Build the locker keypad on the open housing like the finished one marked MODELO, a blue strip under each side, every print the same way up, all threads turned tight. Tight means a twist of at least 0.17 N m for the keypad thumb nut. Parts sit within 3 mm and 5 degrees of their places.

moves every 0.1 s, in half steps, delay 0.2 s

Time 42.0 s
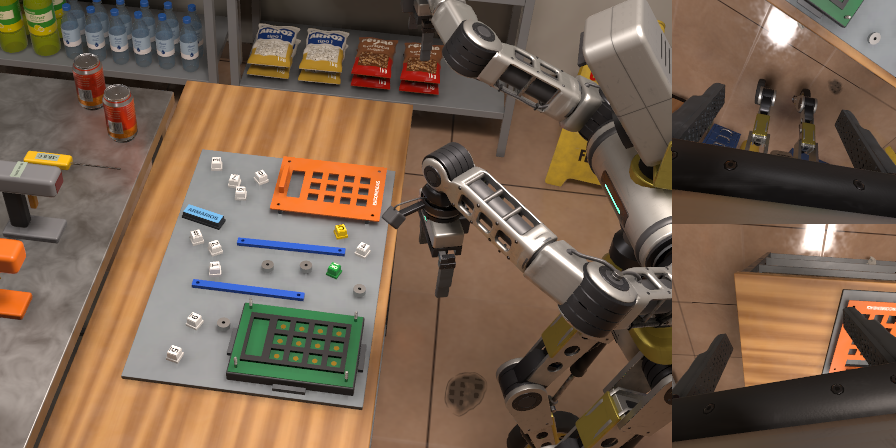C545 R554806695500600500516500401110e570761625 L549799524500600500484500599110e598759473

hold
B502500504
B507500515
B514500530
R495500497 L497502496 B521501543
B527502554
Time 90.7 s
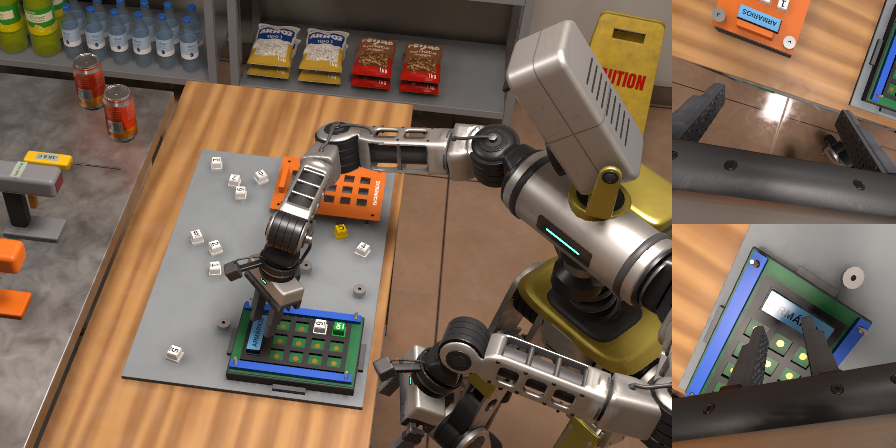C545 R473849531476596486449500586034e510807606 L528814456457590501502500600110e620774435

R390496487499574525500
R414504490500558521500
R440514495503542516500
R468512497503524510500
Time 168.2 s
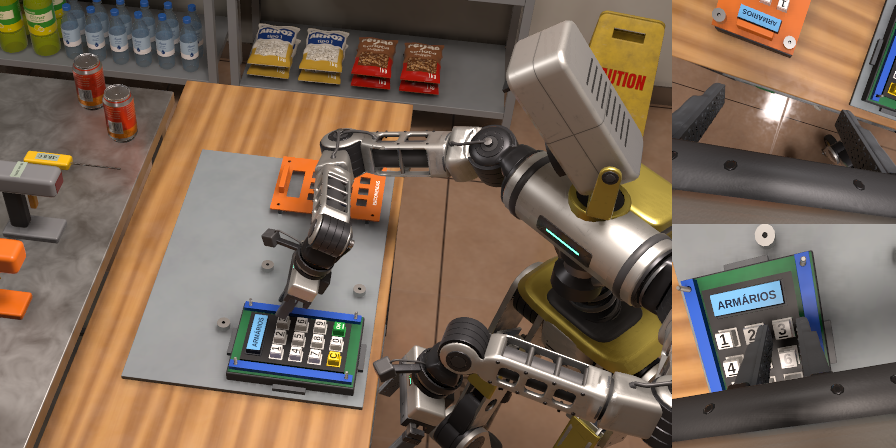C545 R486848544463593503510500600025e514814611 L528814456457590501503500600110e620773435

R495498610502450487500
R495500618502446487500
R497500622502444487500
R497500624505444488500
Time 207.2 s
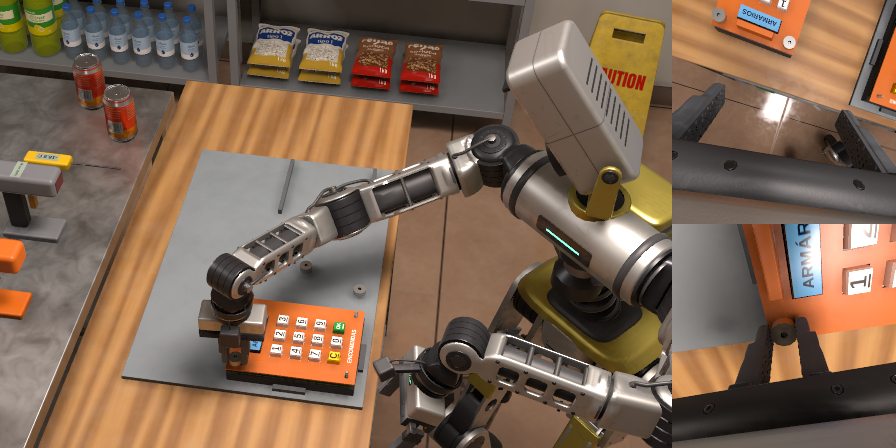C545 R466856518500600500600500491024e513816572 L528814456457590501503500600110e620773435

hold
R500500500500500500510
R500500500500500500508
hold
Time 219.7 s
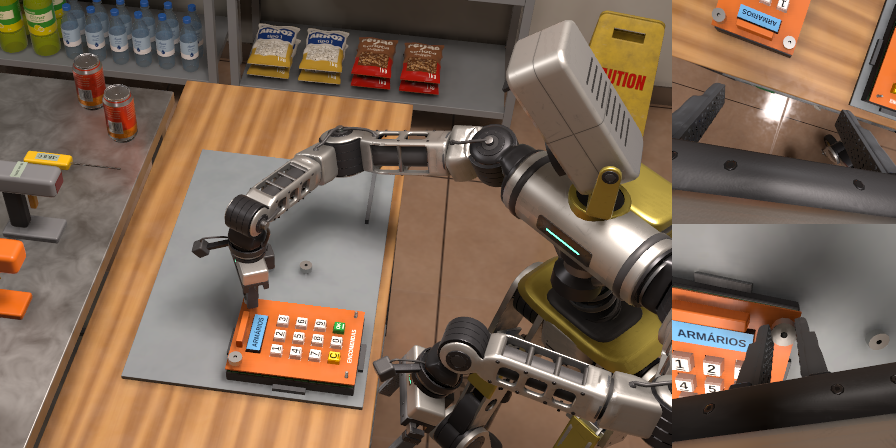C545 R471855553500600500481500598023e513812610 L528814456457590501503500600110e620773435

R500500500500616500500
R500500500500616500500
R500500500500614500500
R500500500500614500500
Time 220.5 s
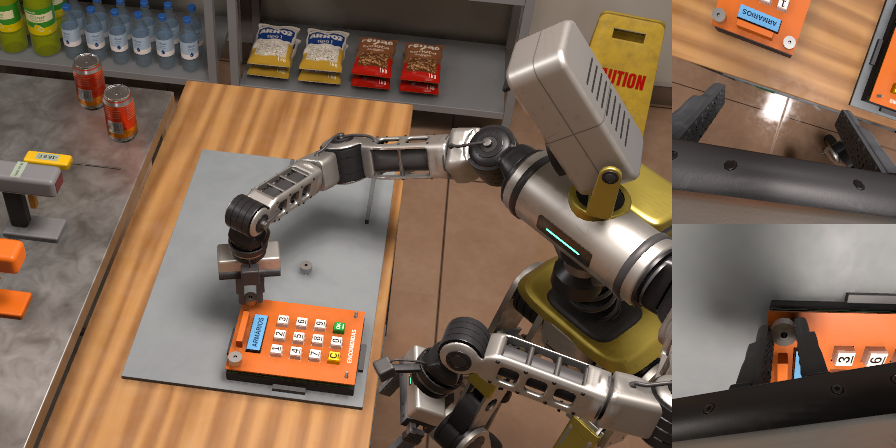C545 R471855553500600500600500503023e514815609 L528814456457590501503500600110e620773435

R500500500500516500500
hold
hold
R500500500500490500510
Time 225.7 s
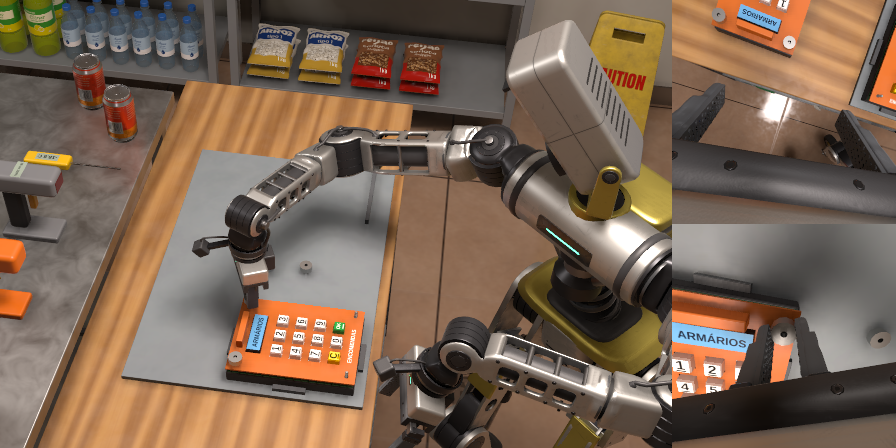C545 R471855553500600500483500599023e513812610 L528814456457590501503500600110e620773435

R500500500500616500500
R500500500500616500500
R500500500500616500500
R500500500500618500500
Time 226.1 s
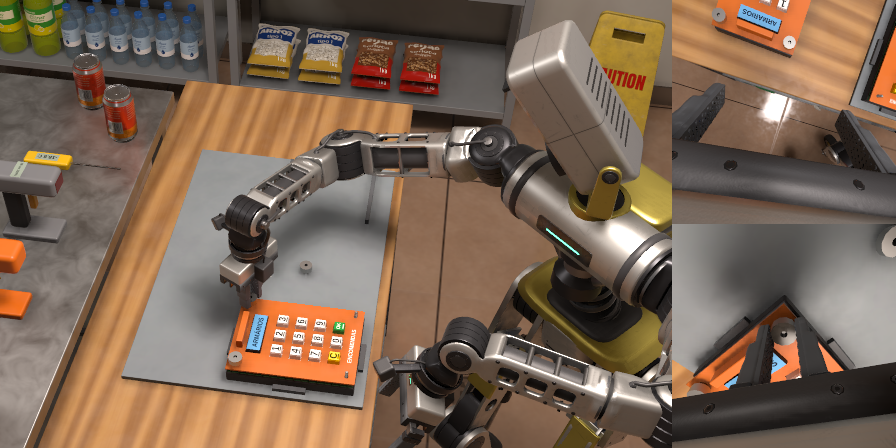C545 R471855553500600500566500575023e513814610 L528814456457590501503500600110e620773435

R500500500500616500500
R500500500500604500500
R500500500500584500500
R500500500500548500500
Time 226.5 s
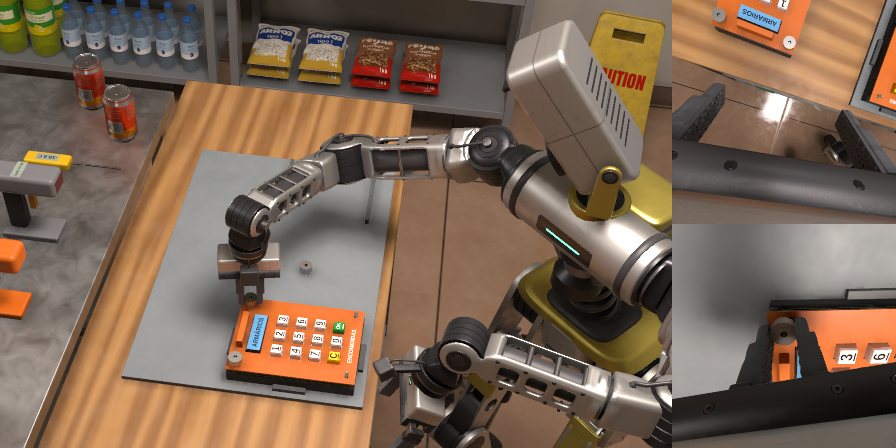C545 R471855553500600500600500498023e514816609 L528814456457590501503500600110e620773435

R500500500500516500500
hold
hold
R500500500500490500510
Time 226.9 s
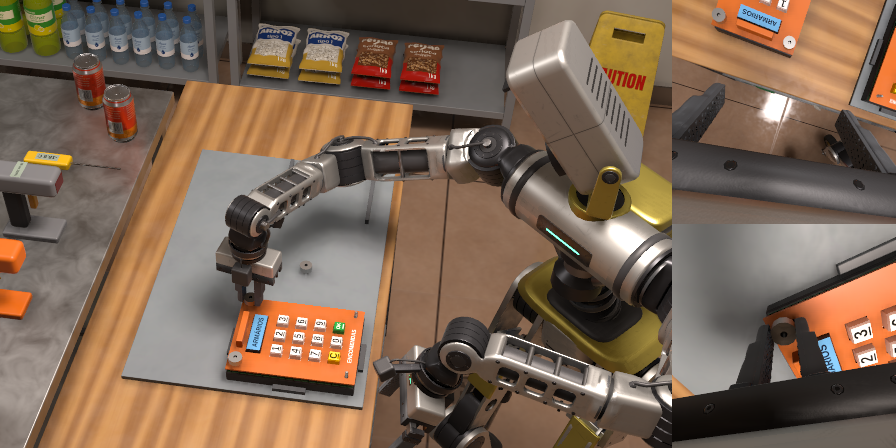C545 R471855553500600500595500468023e514817608 L528814456457590501503500600110e620773435

R500500500500474500508
R500500500500438500500
R500500500500402500500
R500500500500386500500
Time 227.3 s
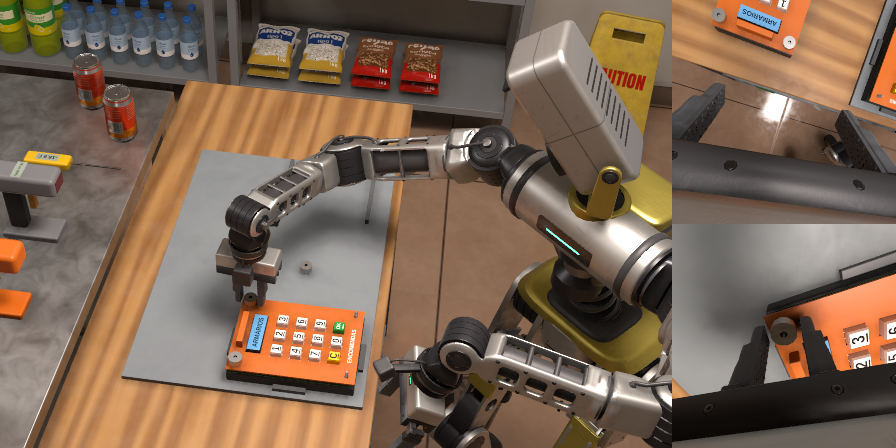C545 R471855553500600500599500483030e514816609 L528814456457590501503500600110e620773435

R500500500500384500500
R500500500500384500500
R500500500500384500500
R500500500500384500500
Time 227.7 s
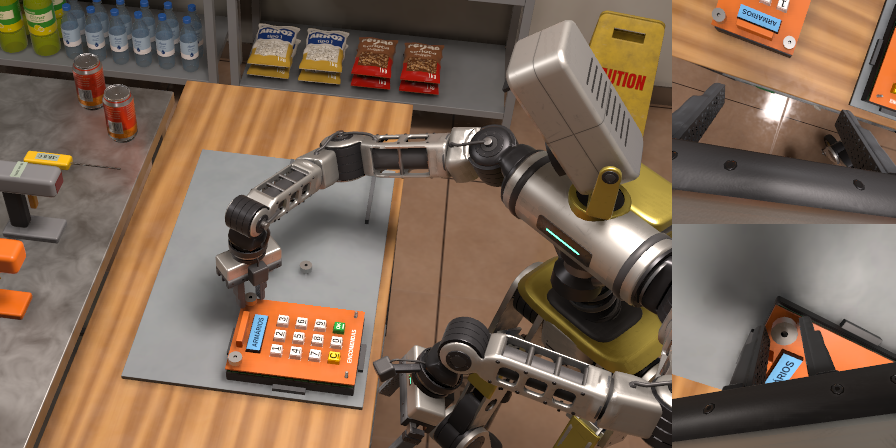C545 R471856553500600500578500563031e513814609 L528814456457590501503500600110e620773435

R500500500500382500500
R500500500500382500500
R500500500500384500500
R500500500500384500500
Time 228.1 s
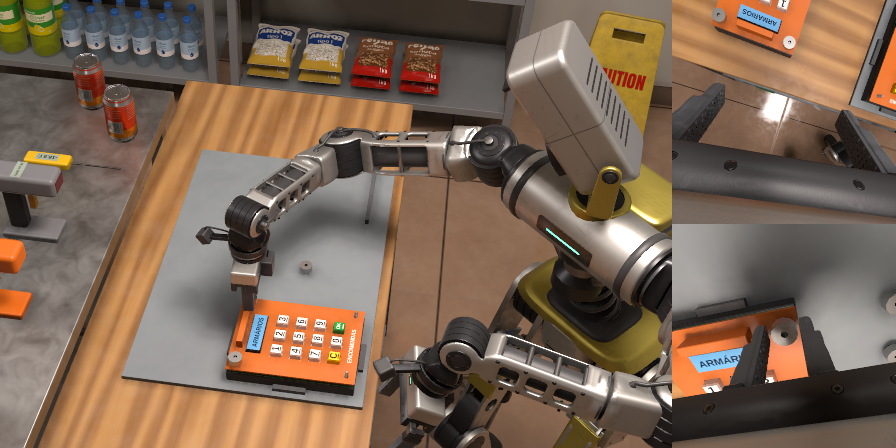C545 R471856553500600500499500600031e513812610 L528814456457590501503500600110e620773435

R500500500498384501500
R500500500498384501500
R500500500500382500500
R500500500500382500500
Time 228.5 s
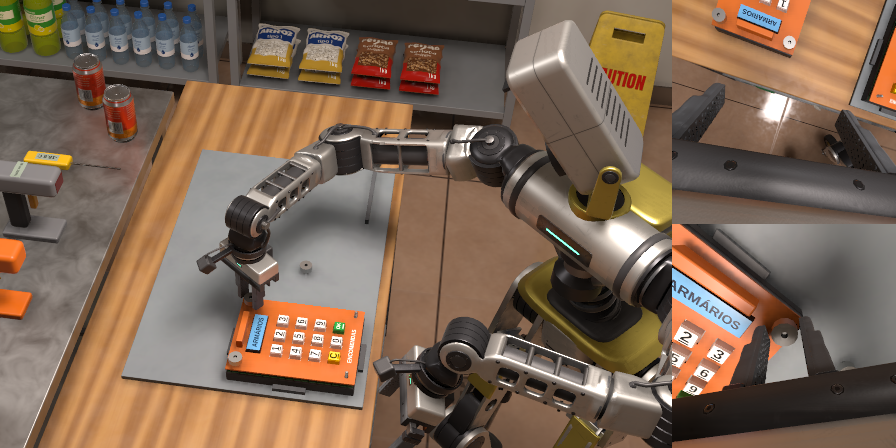C545 R471856553500600500422500563031e513811611 L528814456457590501503500600110e620773435

R500500500500384500500
R500500500500384500500
R500500500500384500500
R500500500500384500500
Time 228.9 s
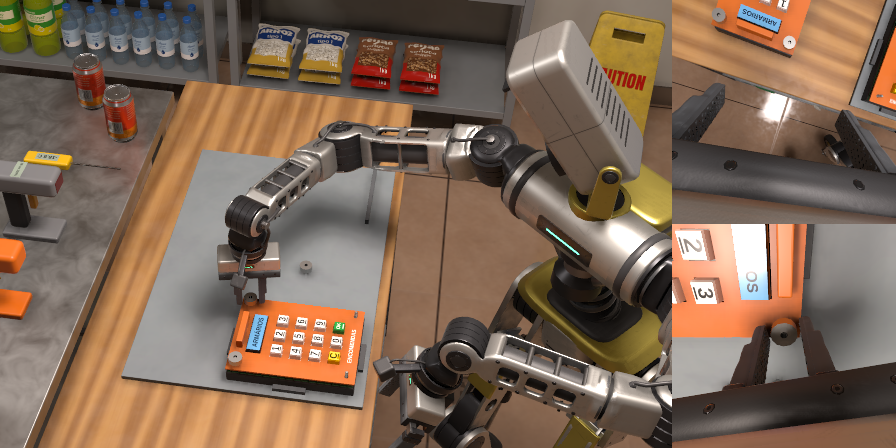C545 R471856553500600500402500479031e512809611 L528814456457590501503500600110e620773435

R500500500500382500500
R500500500500382500500
R498500501500384500500
R500500500500384500500
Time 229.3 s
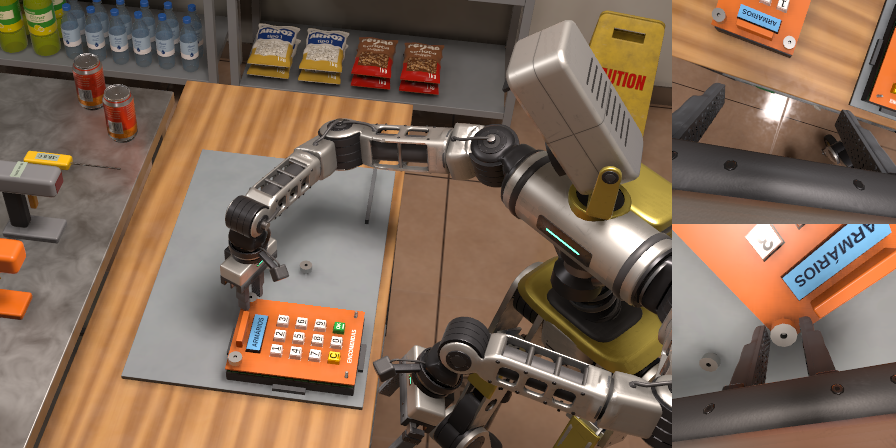C545 R471856553500600500456500410031e512808611 L528814456457590501503500600110e620773435

R500500500500386500500
R500500500500396500500
R500500500500416500487
R500500500500460500500
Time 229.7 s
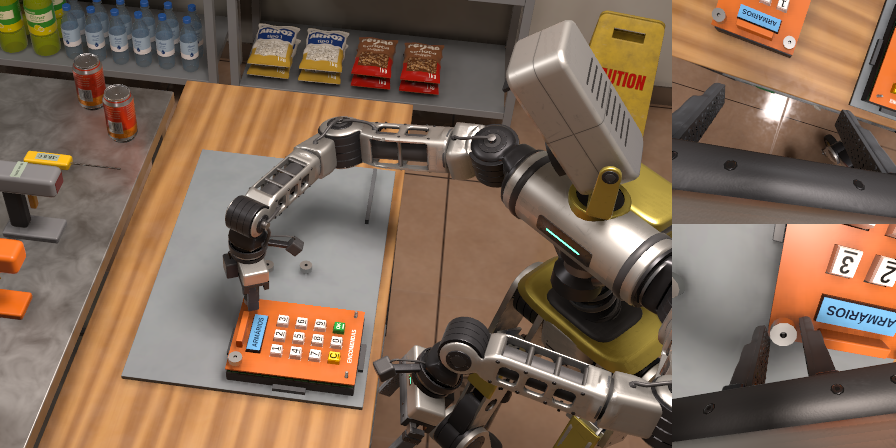C545 R471856553500600500540500408031e512807612 L528814456457590501503500600110e620773435

R500500500500510500500
R500500500500560500500
R500500500500598500500
R500500500500614500493
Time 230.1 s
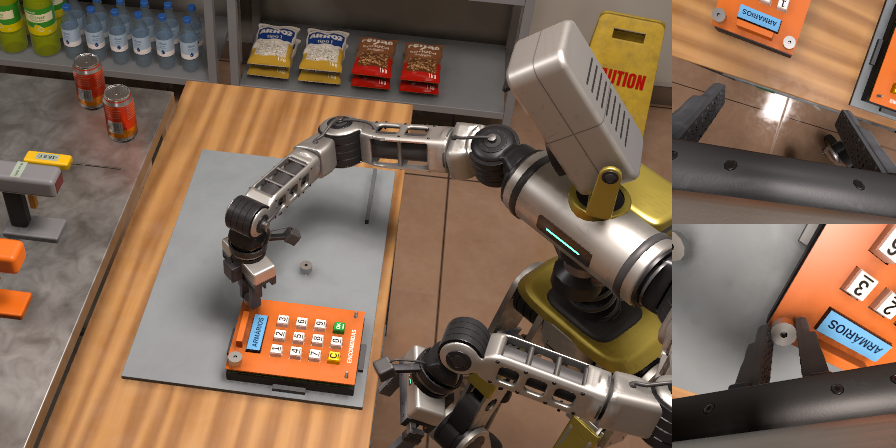C545 R471856553500600500553500415024e512807612 L528814456457590501503500600110e620773435

R500500500500618500504
R500500500500618500500
R500500500500616500500
R500500500500616500500
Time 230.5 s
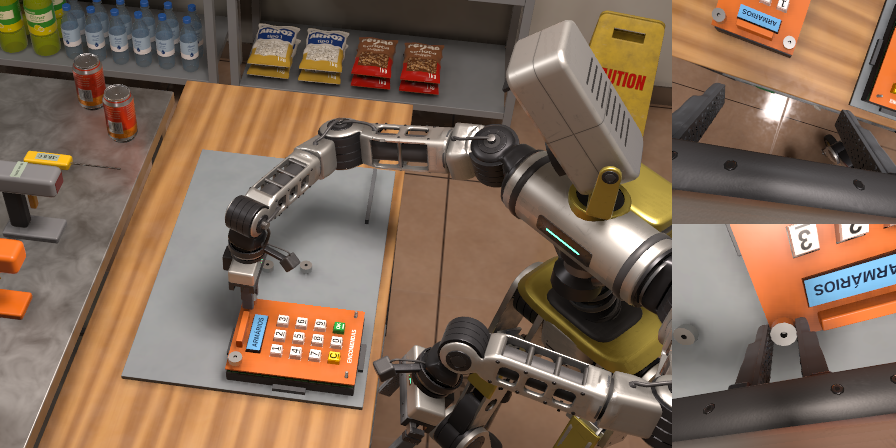C545 R471856553500600500470500404024e512808611 L528814456457590501503500600110e620773435

R500500500500616500500
R500500500500618500500
R499500498500618500500
R499500498500616500500
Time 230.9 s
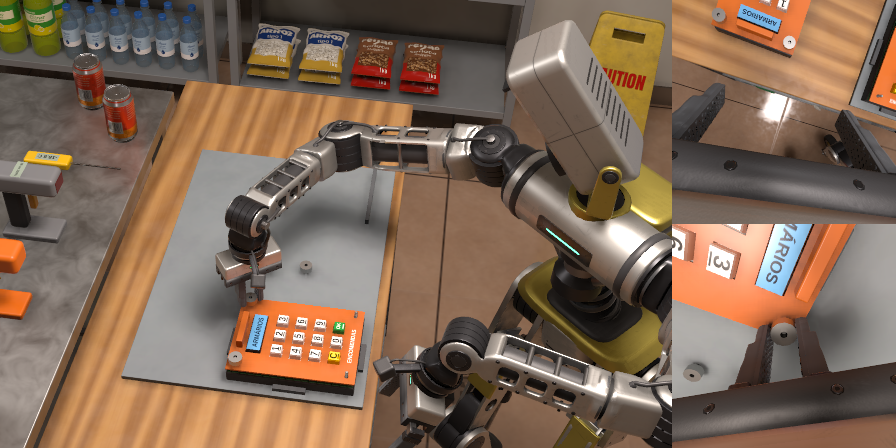C545 R471856553500600500407500463024e512809611 L528814456457590501503500600110e620773435

R499500498500616500500
R499500498500618500500
R500500500500618500500
R500500500500616500500
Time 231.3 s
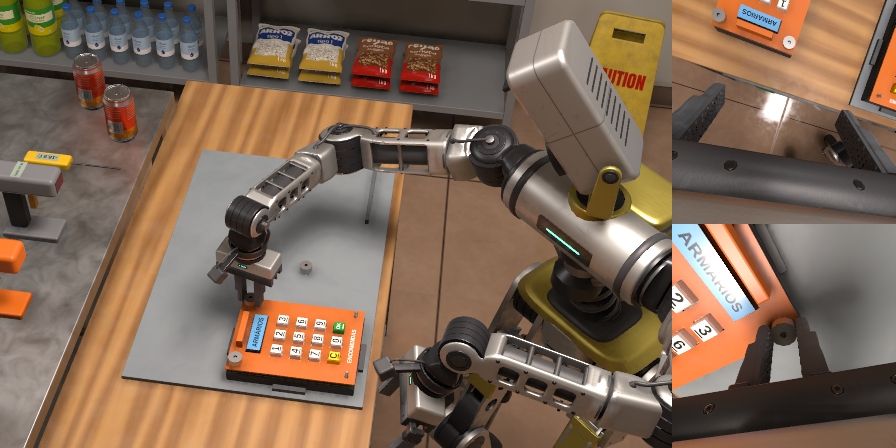C545 R471856553500600500413500549024e513810611 L528814456457590501503500600110e620773435

R500500500500616500500
R500500500500618500500
R500500500500618500500
R500500500500616500500
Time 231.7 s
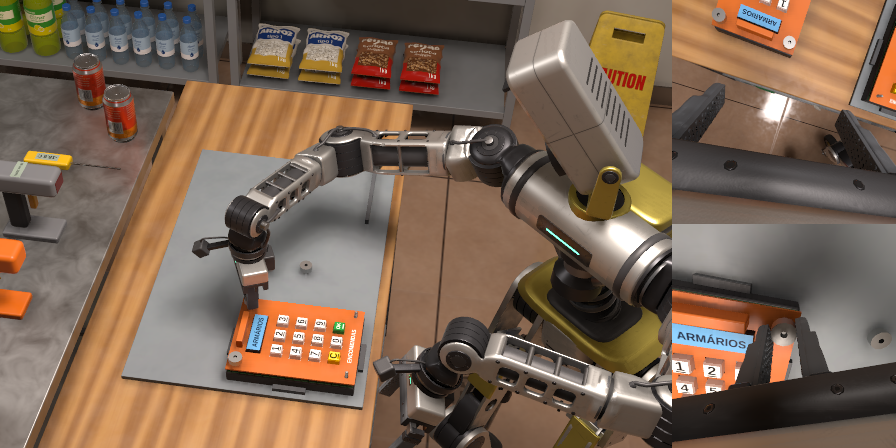C545 R471856553500600500483500599024e513812610 L528814456457590501503500600110e620773435

R500500500500616500500
R500500500500616500500
R500500500500616500500
R500500500500618500500
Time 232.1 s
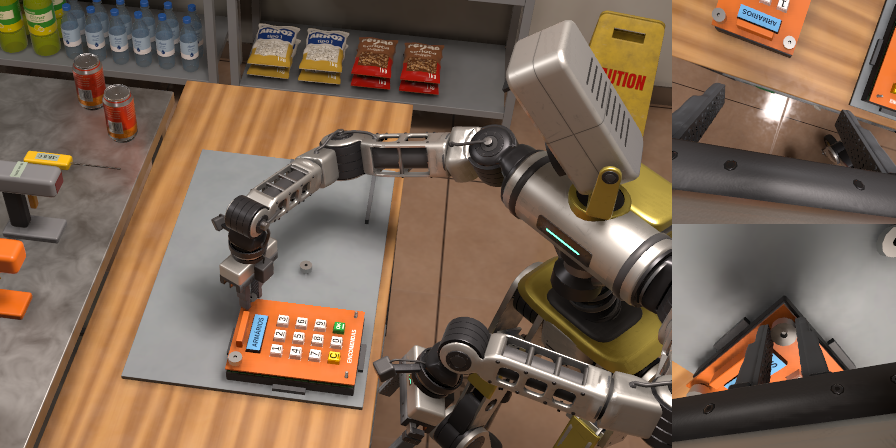C545 R471856553500600500566500575024e513814610 L528814456457590501503500600110e620773435

R500500500500616500500
R500500500500604500500
R500500500500584500500
R500500500500548500500
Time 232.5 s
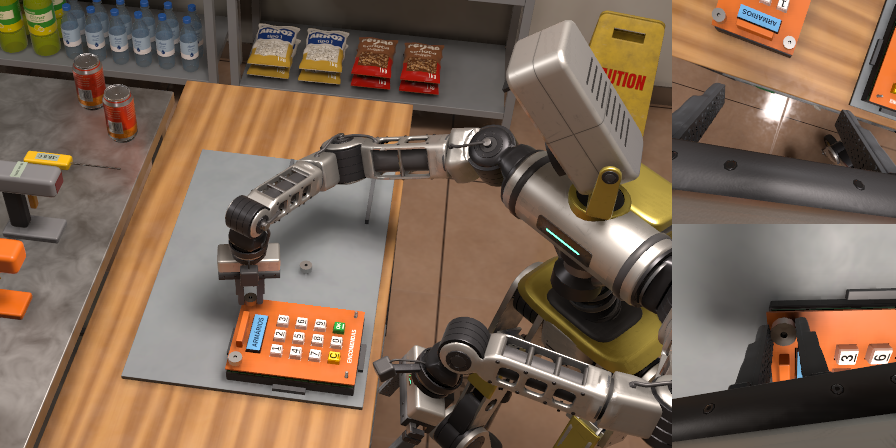C545 R471856553500600500600500498024e514816609 L528814456457590501503500600110e620773435

R500500500500516500500
hold
hold
R500500500500490500510
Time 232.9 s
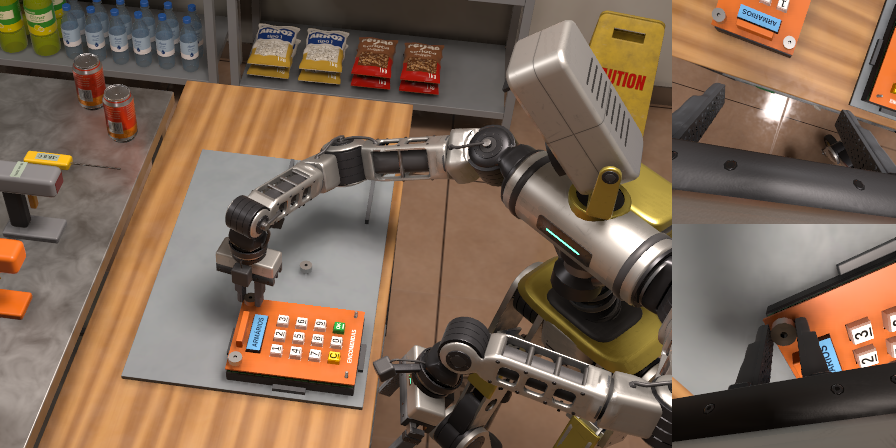C545 R471856553500600500595500468024e514817609 L528814456457590501503500600110e620773435

R500500500500474500507
R500498500500438500500
R500498500500402500500
R500500500500386500500
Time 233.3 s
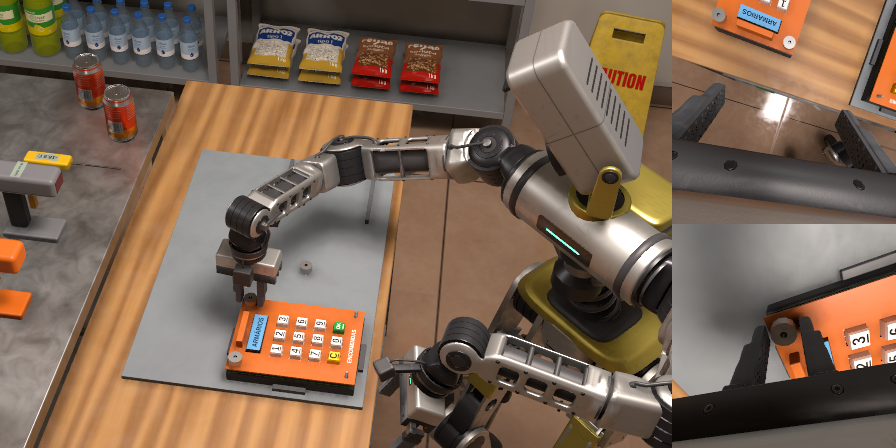C545 R471856553500600500598500483031e514816609 L528814456457590501503500600110e620773435

R500502500500384500500
R500500500500384500500
R500500500500384500500
R498500501500382500500
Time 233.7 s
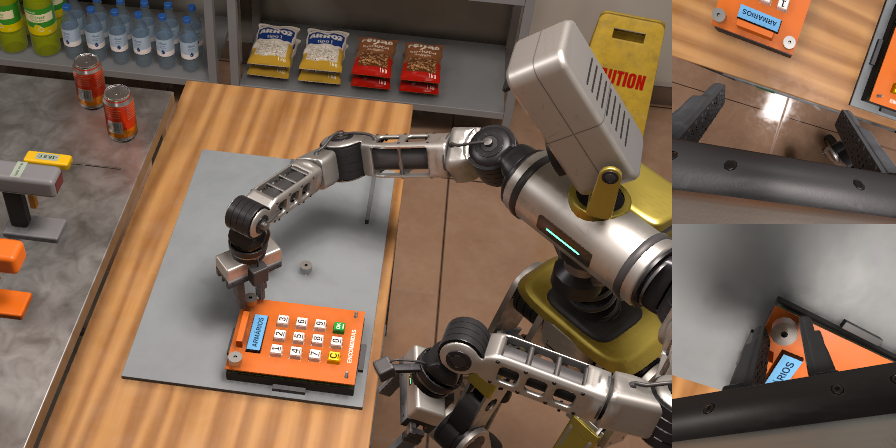C545 R471856553500600500578500563031e513814609 L528814456457590501503500600110e620773435

R500500500500382500500
R500500500500384500500
R500500500500384500500
R500500500500384500500
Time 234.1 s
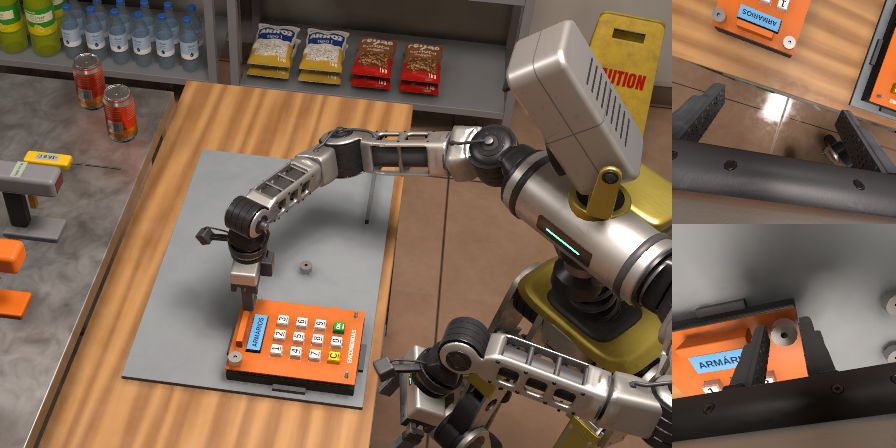C545 R471856553500600500500500600031e513812610 L528814456457590501503500600110e620773435

R500500500498384501500
R500500500498382501500
R500500500500382500500
R500500500500384500500
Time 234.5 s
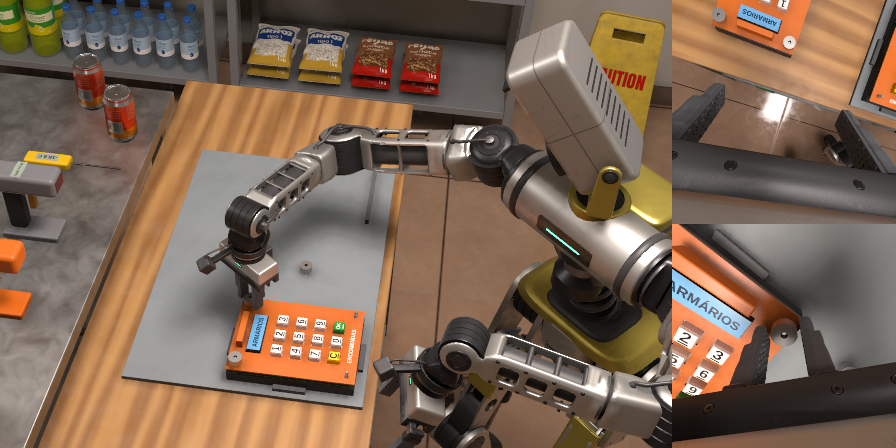C545 R471856553500600500422500563031e513811611 L528814456457590501503500600110e620773435

R500500500500384500500
R500498500500384500500
R500500500500382500500
R500500500500382500500
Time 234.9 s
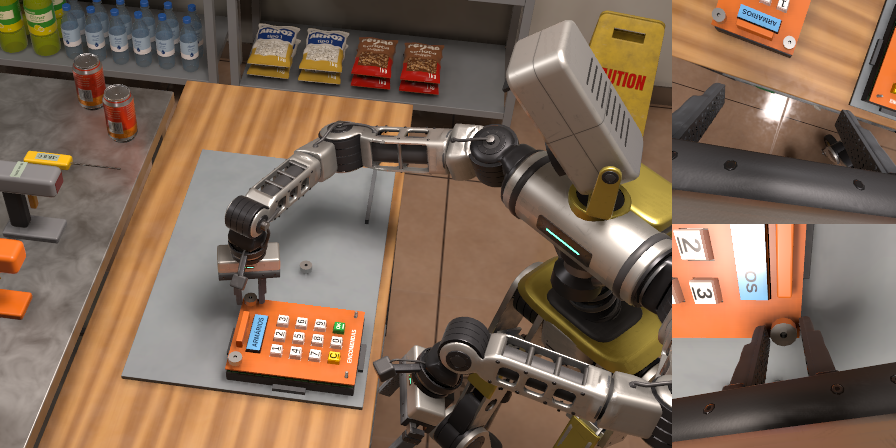C545 R471856553500600500402500479031e512809611 L528814456457590501503500600110e620773435

R500500500500384500500
R500500500500384500500
R500500500500384500500
R500500500500384500500
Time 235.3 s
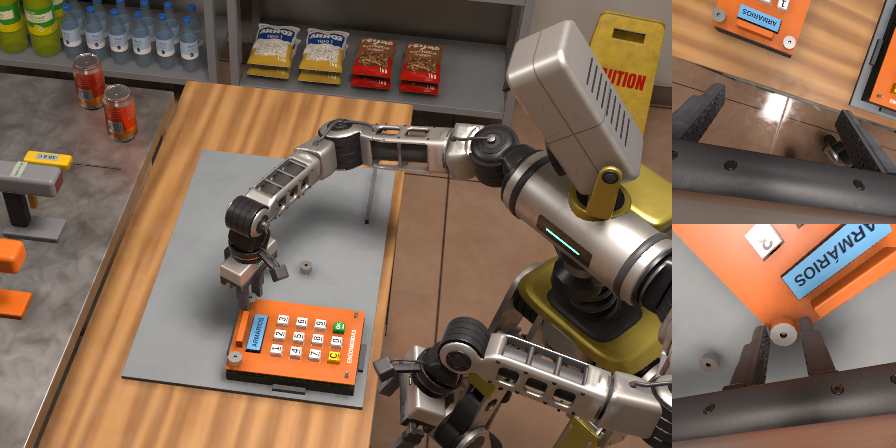C545 R471856553500600500455500411031e512808611 L528814456457590501503500600110e620773435

R500500500500386500500
R500500500500396500500
R500500500500416500487
R500500500500460500500
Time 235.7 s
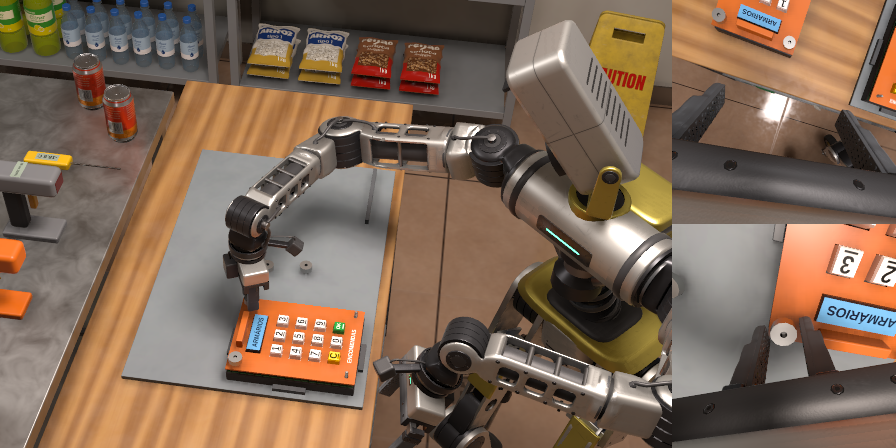C545 R471856553500600500539500408031e512807612 L528814456457590501503500600110e620773435

R500500500500508500500
R500500500500560500500
R500500500500600500493
R500500500500614500500
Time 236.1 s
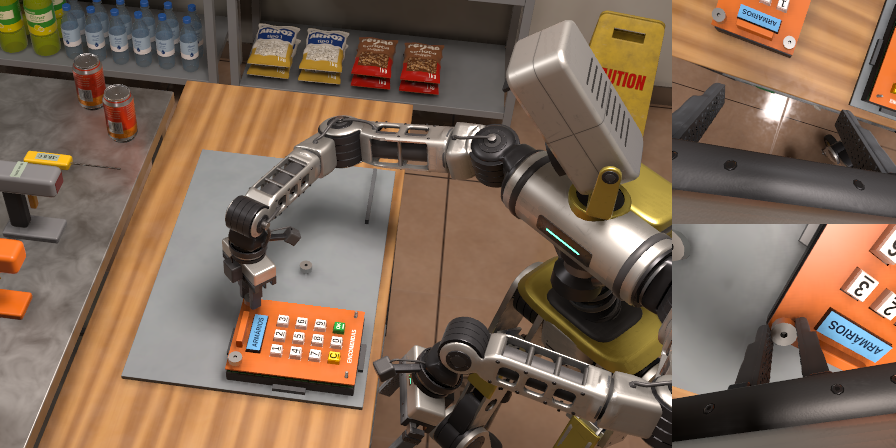C545 R471856553500600500553500416024e512807612 L528814456457590501503500600110e620773435

R500500500500616500500
R500500500500616500500
R500500500500616500500
R500500500500618500500
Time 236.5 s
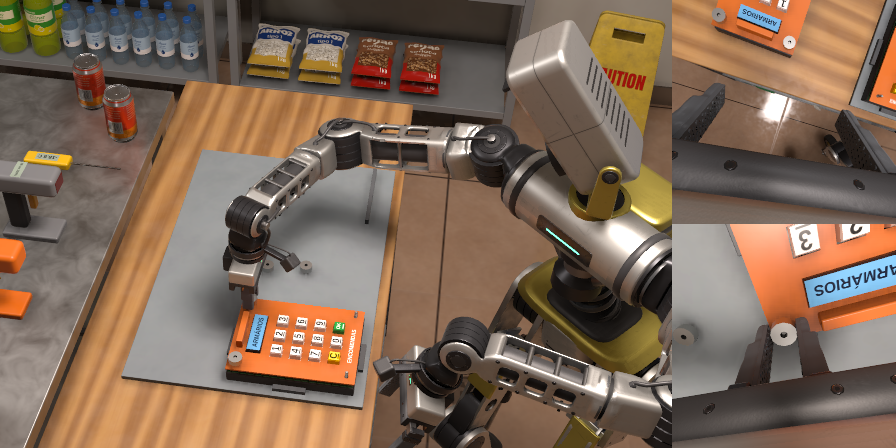C545 R471856553500600500471500404024e512808611 L528814456457590501503500600110e620773435

R500500500500618500500
R500500500500616500500
R500500500500616500500
R500500500500618500500
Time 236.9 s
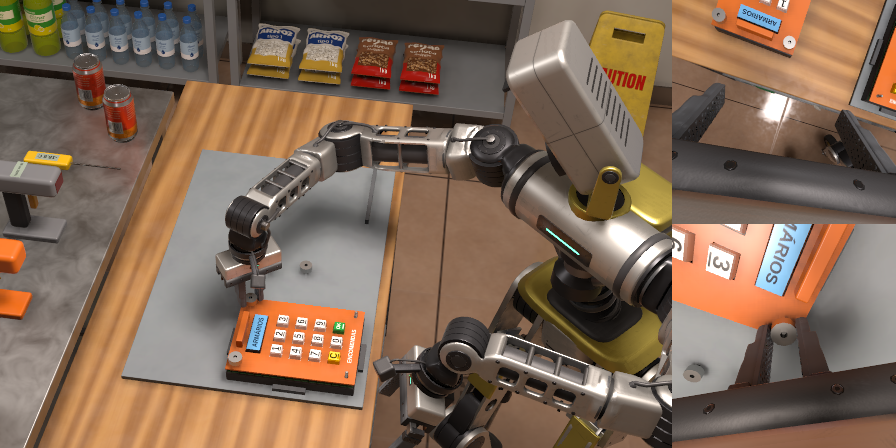C545 R471856553500600500407500463024e512809611 L528814456457590501503500600110e620773435

R500500500500618500500
R500500500500616500500
R500500500500616500500
R500500500500618500500
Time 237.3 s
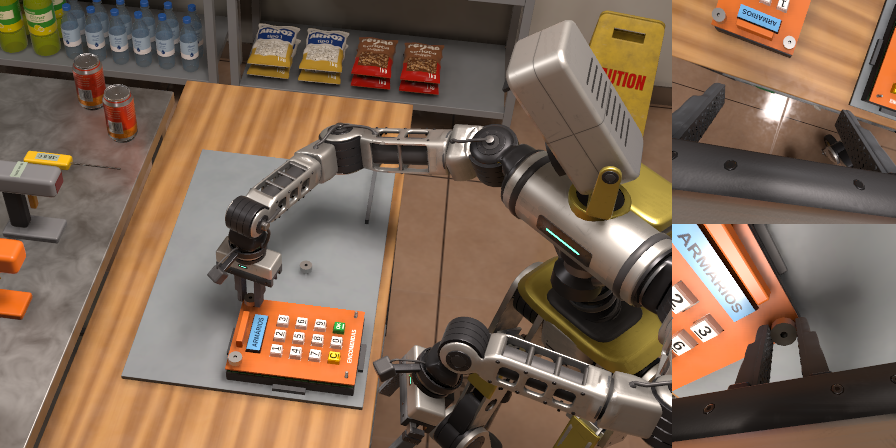C545 R471856553500600500413500549024e513810611 L528814456457590501503500600110e620773435

R500500500500618500500
R500500500500616500500
R500500500500616500500
R500500500500618500500
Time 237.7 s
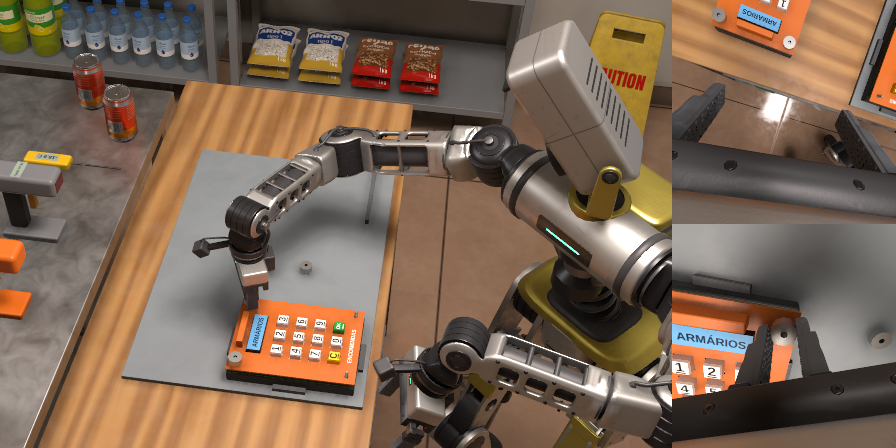C545 R471856553500600500483500599024e513812610 L528814456457590501503500600110e620773435

R500500500500618500500
R500500500500616500500
R500500500500616500500
R500500500500618500500
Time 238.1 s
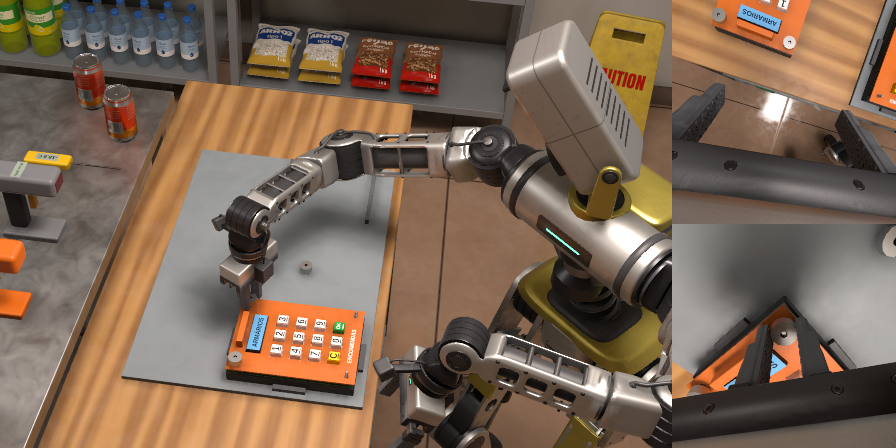C545 R471856553500600500566500575024e513814610 L528814456457590501503500600110e620773435

R500500500500614500500
R500500500500602500500
R500500500500586500500
R500500500500550500500
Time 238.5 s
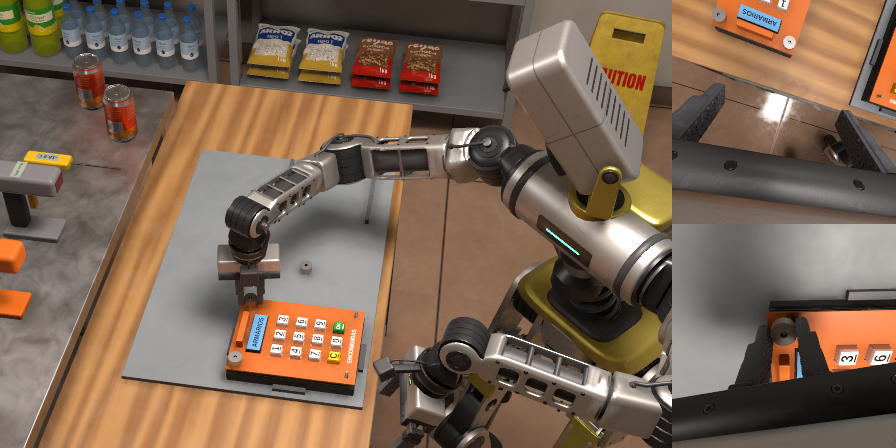C545 R471856553500600500600500498024e514816609 L528814456457590501503500600110e620773435

R500500500500516500500
hold
hold
R500500500500490500510
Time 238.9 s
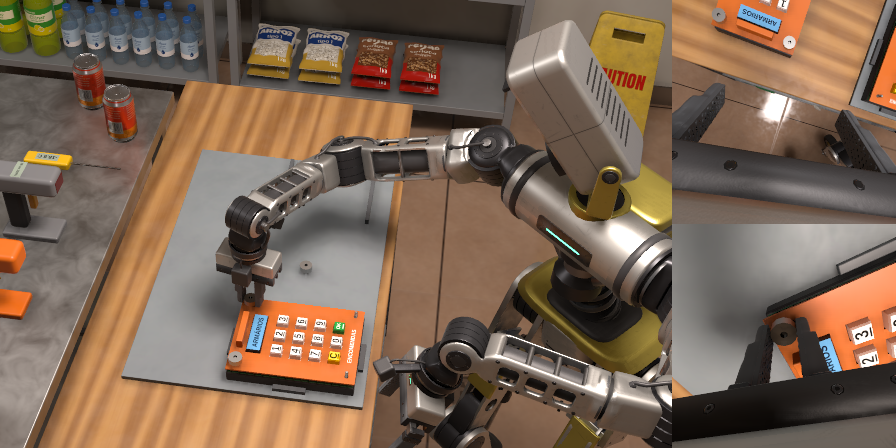C545 R471856553500600500595500467024e514817608 L528814456457590501503500600110e620773435

R500500500500474500507
R500500500500438500500
R500500500500404500500
R500500500500388500500
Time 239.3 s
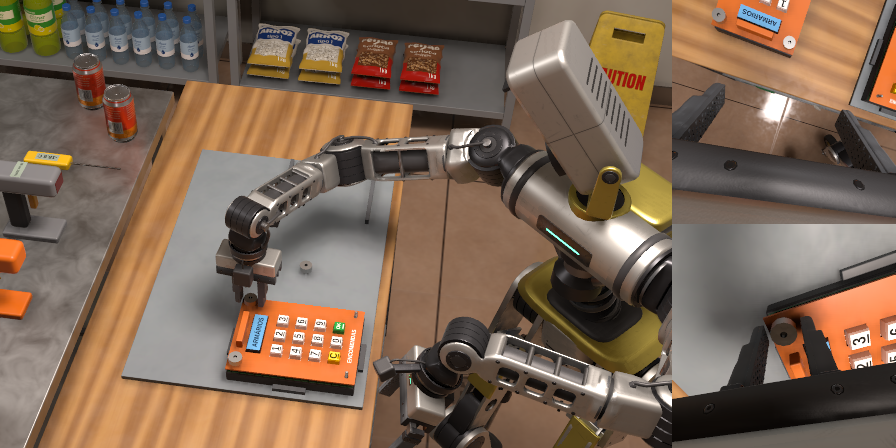C545 R471856553500600500598500482031e514817609 L528814456457590501503500600110e620773435

R500500500500386500500
R500500500500386500500
R500500500500384500500
R500500500500384500500
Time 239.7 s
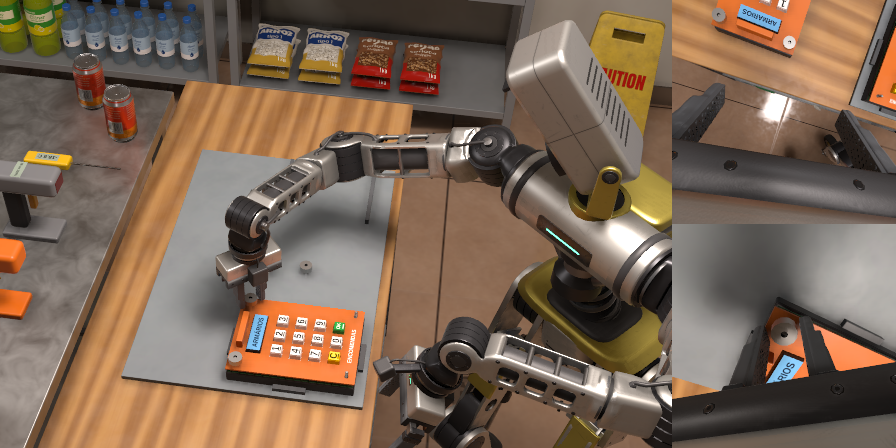C545 R471856553500600500579500562031e513814609 L528814456457590501503500600110e620773435

R500500500500386500500
R500500500500386500500
R500498500500386500500
R500500500500386500500
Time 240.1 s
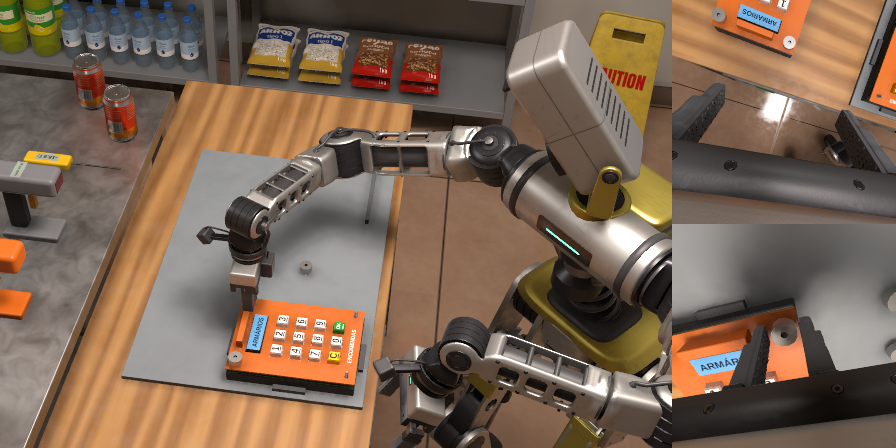C545 R471856553500600500503500600031e513812610 L528814456457590501503500600110e620773435

R500500500498384501500
R500500500498384501500
R500500500500386500500
R500500500500386500500
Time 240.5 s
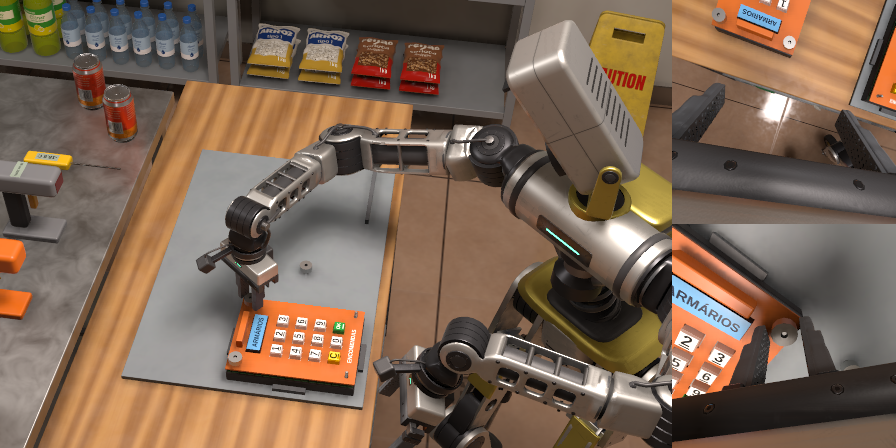C545 R471856553500600500425500566031e513811611 L528814456457590501503500600110e620773435

R500500500500386500500
R500500500500384500500
R500500500500386500500
R500500500500400500500
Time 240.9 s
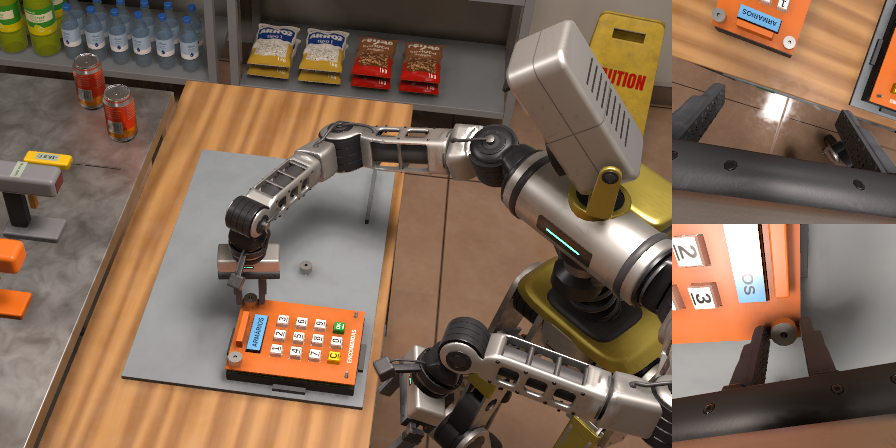C545 R471856553500600500401500485031e512809611 L528814456457590501503500600110e620773435

R500500500500420500481
hold
R500500500500508500500
R500500500500558500500
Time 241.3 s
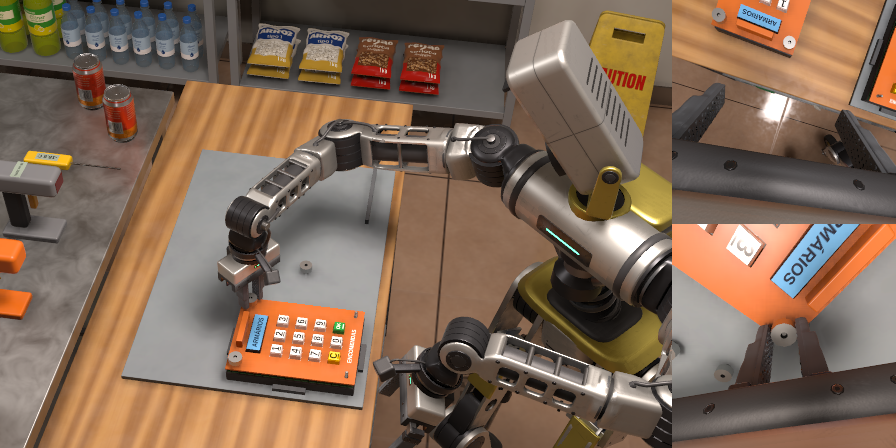C545 R471856553500600500433500426023e512808611 L528814456457590501503500600110e620773435

R500500500500596500500
R500500500500610500500
R500500500500612500500
R500500500500612500500
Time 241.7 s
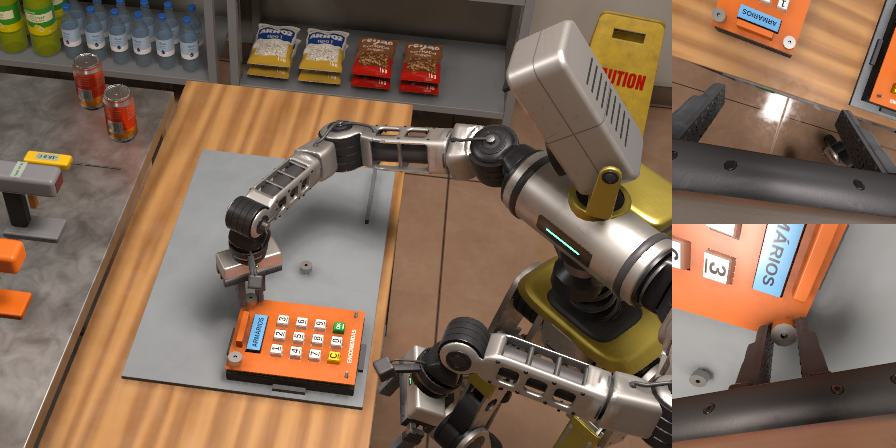C545 R471856553500600500405500468023e512809611 L528814456457590501503500600110e620773435

R500500500500612500500
R500500500500614500500
R500500500500614500500
R500500500500614500500
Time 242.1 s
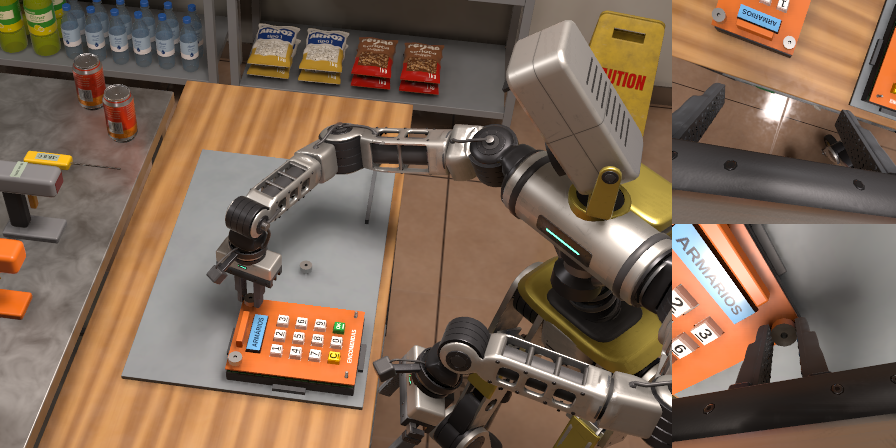C545 R471856553500600500414500551023e513810611 L528814456457590501503500600110e620773435

R500500500500614500500
R500500500500612500500
R500500500500612500500
R500500500500614500500
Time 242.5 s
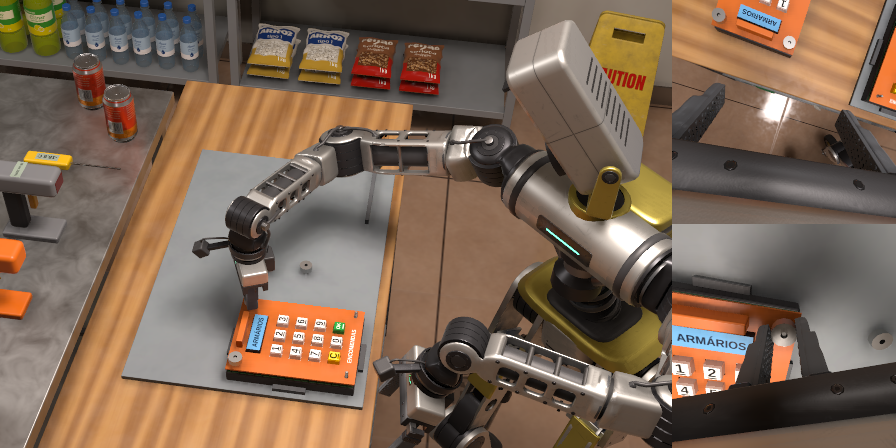C545 R471856553500600500483500599023e513812610 L528814456457590501503500600110e620773435

R500500500500614500500
R500500500500614500500
R500500500500612500500
R501500498500600500500
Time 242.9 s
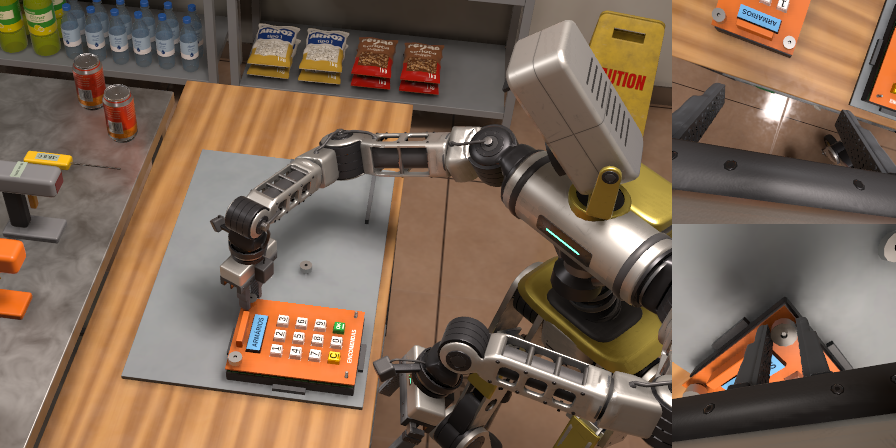C545 R471856553500600500563500577025e513813610 L528814456457590501503500600110e620773435

R500500500500582500500
R500500500500550500500
hold
hold
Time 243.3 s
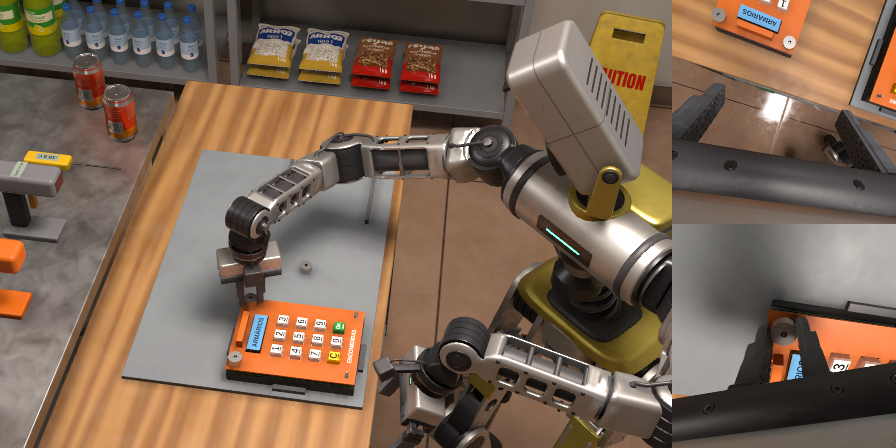C545 R471856553500600500598500521024e513815609 L528814456457590501503500600110e620773435

hold
R500500500500518500500
R500500500500534500500
R500500500500534500500
